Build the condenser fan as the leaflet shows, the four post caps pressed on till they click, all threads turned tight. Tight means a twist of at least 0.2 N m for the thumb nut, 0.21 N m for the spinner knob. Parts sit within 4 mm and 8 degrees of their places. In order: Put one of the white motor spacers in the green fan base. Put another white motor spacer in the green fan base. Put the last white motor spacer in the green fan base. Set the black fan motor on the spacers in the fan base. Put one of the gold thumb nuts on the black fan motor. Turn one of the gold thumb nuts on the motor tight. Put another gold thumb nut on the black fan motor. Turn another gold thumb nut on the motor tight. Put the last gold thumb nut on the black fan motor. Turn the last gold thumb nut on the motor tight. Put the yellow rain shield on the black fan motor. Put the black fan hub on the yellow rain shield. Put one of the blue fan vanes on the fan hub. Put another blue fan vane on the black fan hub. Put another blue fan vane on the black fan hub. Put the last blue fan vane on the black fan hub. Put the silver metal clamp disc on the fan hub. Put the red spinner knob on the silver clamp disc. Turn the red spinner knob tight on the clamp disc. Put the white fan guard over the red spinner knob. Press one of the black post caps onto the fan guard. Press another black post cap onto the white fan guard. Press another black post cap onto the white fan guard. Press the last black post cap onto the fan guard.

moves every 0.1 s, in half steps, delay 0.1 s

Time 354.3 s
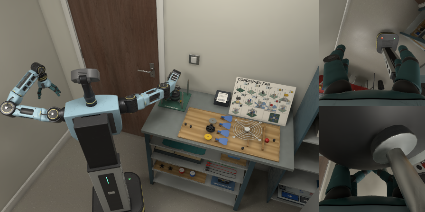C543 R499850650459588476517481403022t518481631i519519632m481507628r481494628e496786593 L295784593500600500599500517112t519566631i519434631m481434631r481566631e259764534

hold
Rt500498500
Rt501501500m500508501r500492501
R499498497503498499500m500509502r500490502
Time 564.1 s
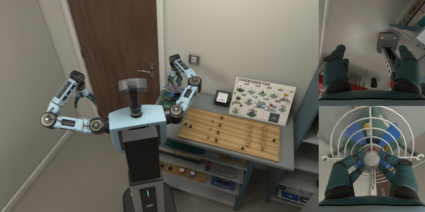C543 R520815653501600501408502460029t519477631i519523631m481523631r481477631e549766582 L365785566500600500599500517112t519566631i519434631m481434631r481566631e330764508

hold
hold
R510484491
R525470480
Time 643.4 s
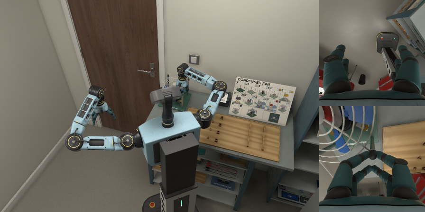C543 R531817621497600495588500453009t518489631i519514631m481505628r481494628e588770573 L401784529500600500594500534112t519566631i519434631m481434631r481566631e377764465

Rt500514494i500475487m500486492r500514492e500504500
Rt500517492i500474488m500484491r500516491
Rt500518491i500472486m500482489r500518489
Rt500519491m500481489r500519489
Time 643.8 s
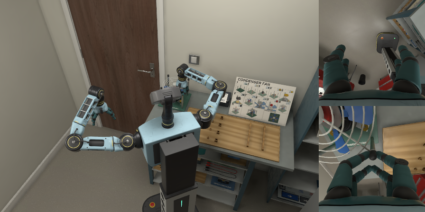C543 R530817621498600496588500453008t518490630i519514630m481505628r481494628e588769573 L401785528500600500594500534112t519566631i519434631m481434631r481566631e377764466

Ri500471485m500481488
R504514502t500519490i500470484m500480487r500520488
R504504502
R502496501
R502492501
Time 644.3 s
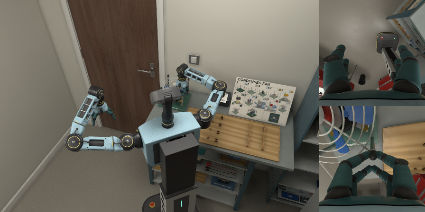C543 R530817621498600496588500453008t518490630i519515630m481505628r481494628e588769573 L401785529500600500594500534112t519566631i519434631m481434631r481566631e377764466

R503492499
hold
R503494499
hold
hold
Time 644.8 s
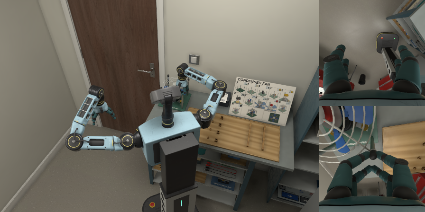C543 R530817621497600494589500453009t518490630i519515631m481505628r481494628e588769573 L401785529500600500594500534112t519566631i519434631m481434631r481566631e377764465

Rt500510496i500484494m500490495r500510495
Rt500501500i500501500m500499500r500499500
Rt500498500i500502500m500502500r500498500
Rt500496500i500504500m500504500r500496500
Rt500492500i500506500m500509501r500493501
Rt500492500i500506500m500510502r500491502
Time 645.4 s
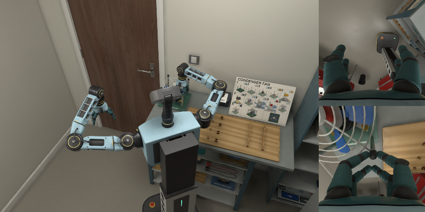C543 R531816622497600495588500453015t518487631i519518631m481508628r481491628e588769573 L401785529500600500594500534112t519566631i519434631m481434631r481566631e377764465

Ri500502500m500510502r500491502
Ri500499500r500493502
R502494496m500505501
R504480491
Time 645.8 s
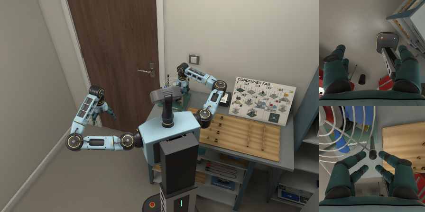C543 R531816622497600495588500453025t518480631i519521631m481518630r481482630e588769573 L401785529500600500594500534112t519566631i519434631m481434631r481566631e377764465

R509468484
R512462475r500499500
R520456463t500492500i500508500m500509500r500491500
R526450446
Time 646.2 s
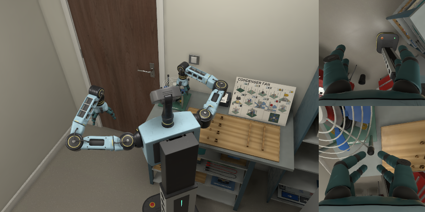C543 R532811619497600495588500453025t518480631i519520631m481520631r481480631e591767571 L401785529500600500594500534112t519566631i519434631m481434631r481566631e377764465

R534446434i500507500
R537446424
R536452428
R529462439
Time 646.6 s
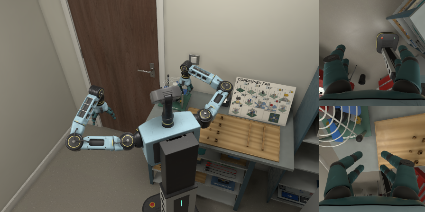C543 R537803609497600496588501453040t518472631i519528631m481528631r481472631e599766565 L401785529500600500594500534112t519566631i519434631m481434631r481566631e377764465

R522474457
hold
R505494489
hold
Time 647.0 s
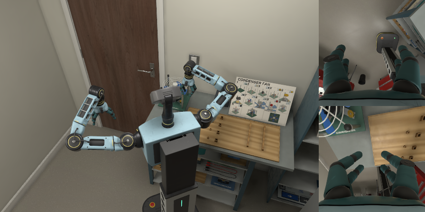C543 R540799602497600495588500453040t518472631i519528631m481528631r481472631e602766563 L401785529500600500594500534112t519566631i519434631m481434631r481566631e377764465

hold
hold
hold
hold
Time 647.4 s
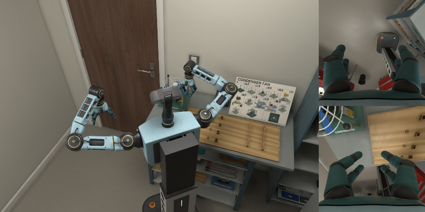C543 R540799602497600495588500453040t518472631i519528631m481528631r481472631e602766563 L401785529500600500594500534112t519566631i519434631m481434631r481566631e377764465

hold
hold
hold
hold
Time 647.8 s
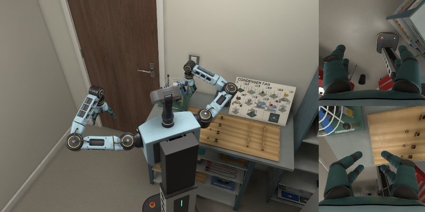C543 R540799602497600495588500453040t518472631i519528631m481528631r481472631e602766563 L401785529500600500594500534112t519566631i519434631m481434631r481566631e377764465

done
